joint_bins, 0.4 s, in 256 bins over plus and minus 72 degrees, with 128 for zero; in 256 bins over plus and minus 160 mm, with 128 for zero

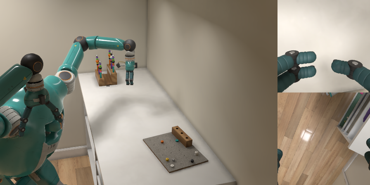R joints 170 100 -91 121 140 -116 4, 279 -285 1166, -1 0 -100, 47 88 0, 126, tips 0 -75 146, 12 74 147, -12 74 147. L joints 97 128 -71 104 -64 88 102, 353 534 992, 5 -6 -100, -17 98 -7, 20, tips 0 19 129, 12 -18 131, -12 -18 131. Torso joints 393. Base. Camera 909 -1141 1772, -26 86 -43, 96 29 0

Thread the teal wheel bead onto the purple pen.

128 128 128 128 128 128 128 255 128 128 128 128 128 128 128 128 128 128 128 128 128 128 128 128 41 128 128 128 128 128 128 128 128 128 128 141 110 128
